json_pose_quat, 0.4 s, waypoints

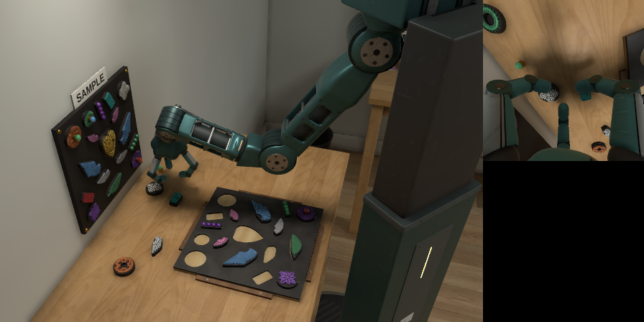R 436 322 52, 6 0 -100, -97 23 -6, 42, tips 0 -30 136, 25 15 137, -25 14 137. Base. Camera -556 720 906, 67 -42 -61, -54 -84 0
{"arm": {"position": [0.436, 0.322, 0.052], "rotation": [0.021, -0.620, 0.784, -0.020], "gripper": 0.042, "thumb": [0.000, -0.030, 0.136], "index": [0.025, 0.015, 0.137], "middle": [-0.025, 0.014, 0.137]}, "base": [0.000, 0.000, 0.000]}

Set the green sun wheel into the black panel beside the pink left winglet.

{"arm": {"position": [0.574, 0.257, 0.039], "rotation": [0.054, -0.585, 0.809, 0.004], "gripper": 0.043, "thumb": [0.000, -0.031, 0.136], "index": [0.026, 0.015, 0.137], "middle": [-0.026, 0.015, 0.137]}}
